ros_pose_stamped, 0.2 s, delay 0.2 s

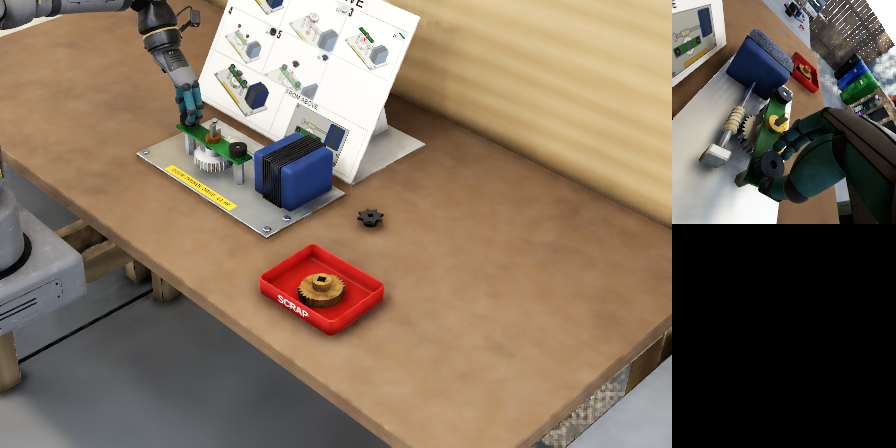R 500 76 87, 2 -3 -100, -26 -97 3, 30, tips 12 16 104, 19 59 105, 5 58 105. Base. Camera -466 -1299 1058, 56 58 -58, 73 -68 2
pose: {position: {x: 0.4998, y: 0.0758, z: 0.0867}, orientation: {x: 0.991, y: -0.129, z: 0.014, w: 0.016}}
gripper: {position: 0.0296}
thumb: {thumb_x: 0.0115, thumb_y: 0.0158, thumb_z: 0.1044}
index: {index_x: 0.0190, index_y: 0.0585, index_z: 0.1053}
middle: {middle_x: 0.0055, middle_y: 0.0576, middle_z: 0.1052}
base: {forward: 0.0000, left: 0.0000, turn_left: 0.000}

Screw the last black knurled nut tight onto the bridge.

pose: {position: {x: 0.5004, y: 0.0747, z: 0.0900}, orientation: {x: 0.918, y: 0.397, z: 0.002, w: 0.019}}
gripper: {position: 0.0345}
thumb: {thumb_x: 0.0125, thumb_y: 0.0155, thumb_z: 0.1044}
index: {index_x: 0.0200, index_y: 0.0622, index_z: 0.1054}
middle: {middle_x: 0.0055, middle_y: 0.0626, middle_z: 0.1052}
base: {forward: 0.0000, left: -0.0001, turn_left: 0.000}
